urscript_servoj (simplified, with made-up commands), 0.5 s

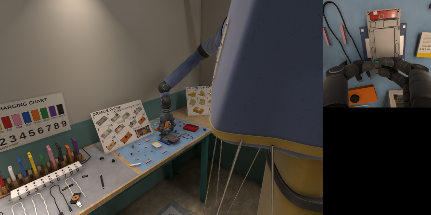R joints 69 72 -109 111 -55 -19 70, 511 -511 37, 0 0 -100, 60 80 0, 12, tips 0 -19 160, 15 18 160, -15 13 159. Torso joints 919. Base. Camera 155 648 676, 30 -89 -33, -95 -30 -5
servoj([1.2045, 1.2591, -1.9003, 1.9292, -0.9541, -0.3372, 1.2302])
rq_move(234)
set_thumb([0.000, -0.019, 0.160])
set_index([0.015, 0.018, 0.160])
set_middle([-0.015, 0.013, 0.159])
set_torso([0.919])
set_base([0.000, 0.000, 0.0000])

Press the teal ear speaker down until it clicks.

servoj([1.1760, 1.2967, -1.8854, 1.9545, -0.8452, -0.3154, 1.1768])
set_thumb([0.000, -0.018, 0.159])
set_index([0.015, 0.017, 0.160])
set_middle([-0.015, 0.016, 0.160])
set_base([0.000, 0.000, 0.0002])
